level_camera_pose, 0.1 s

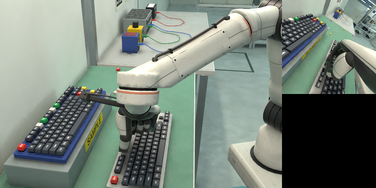R -47 522 669, -14 99 2, 13 0 99, 1, tips 25 49 155, 26 81 157, 9 63 93, -14 60 83, -31 58 75. Camera 564, 0 47 88, 100 0 0
R488631417486599502513500599001t500500500i500500500m500500500r500500500l500500500

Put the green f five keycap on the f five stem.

R488632417486599502514500599000t500504499i501496498m500500501l501500501
